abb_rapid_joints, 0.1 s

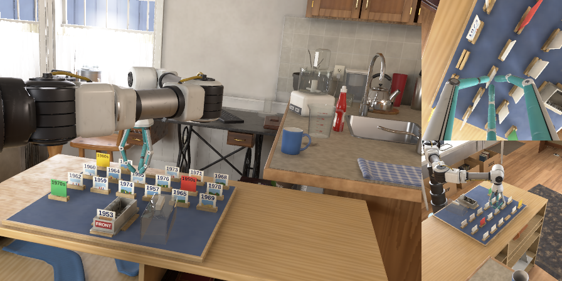R joints 86 81 -85 75 -91 89 39, 479 -588 71, 0 0 -100, -70 71 0, 15, tips 0 -13 199, 12 7 199, -12 7 199. Torso joints 371. Base. Camera -772 -22 561, 80 -54 -27, -54 -84 8
MoveAbsJ [85.5,81.1,-84.7,75.1,-91.2,88.9,39.5], vmax, fine, tool0;
g_MoveTo 14.7;
Set_thumb [0.0,-13.3,199.3];
Set_index [12.2,7.3,198.9];
Set_middle [-12.1,6.7,199.1];
Set_torso [371.5];
Set_base [0.0,0.0,0.0];

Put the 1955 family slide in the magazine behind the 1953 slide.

MoveAbsJ [84.8,81.2,-85.0,75.4,-91.2,87.7,39.7], vmax, fine, tool0;
g_MoveTo 7.3;
Set_thumb [0.0,-8.5,199.3];
Set_index [9.3,5.3,198.9];
Set_middle [-8.1,4.8,199.1];
